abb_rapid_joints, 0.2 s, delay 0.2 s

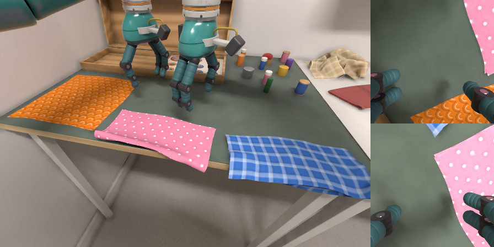R joints 101 19 -96 65 98 -70 -84, 505 43 69, 1 -2 -100, -87 50 -1, 71, tips 0 -45 146, 12 44 147, -12 44 147. L joints 65 26 -25 64 42 -104 -2, 581 189 66, 0 1 -100, -87 49 1, 72, tips 0 45 145, 12 -44 146, -12 -44 147. Torso joints 467. Base. Head 10 42. Camera 188 15 263, 73 13 -67, 18 -98 0
T_ROB_R: MoveAbsJ [101.4,18.5,-95.9,65.3,98.3,-69.8,-84.1], vmax, fine, tool0;
T_ROB_R: g_MoveTo 71.3;
T_ROB_R: Set_thumb [0.0,-44.6,145.5];
T_ROB_R: Set_index [11.5,43.7,146.8];
T_ROB_R: Set_middle [-11.5,43.8,146.6];
T_ROB_L: MoveAbsJ [64.9,25.8,-25.5,63.9,42.3,-103.9,-1.7], vmax, fine, tool0;
T_ROB_L: g_MoveTo 71.5;
T_ROB_L: Set_thumb [0.0,44.6,145.4];
T_ROB_L: Set_index [11.5,-44.4,146.3];
T_ROB_L: Set_middle [-11.5,-43.6,146.5];
Set_torso [467.2];
Set_base [0.0,0.0,0.0];
Set_head [10.1,42.0];

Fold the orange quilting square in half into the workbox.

T_ROB_R: MoveAbsJ [101.4,18.4,-95.9,65.1,98.3,-69.8,-84.2], vmax, fine, tool0;
T_ROB_R: g_MoveTo 71.9;
T_ROB_R: Set_thumb [0.0,-44.9,145.5];
T_ROB_R: Set_index [11.5,44.4,146.6];
T_ROB_R: Set_middle [-11.5,44.4,146.5];
T_ROB_L: MoveAbsJ [64.9,25.8,-25.4,63.7,42.4,-103.8,-1.8], vmax, fine, tool0;
T_ROB_L: Set_thumb [0.0,44.7,145.3];
T_ROB_L: Set_index [11.5,-44.5,146.2];
T_ROB_L: Set_middle [-11.5,-43.9,146.5];
Set_base [43.9,-3.7,10.8];
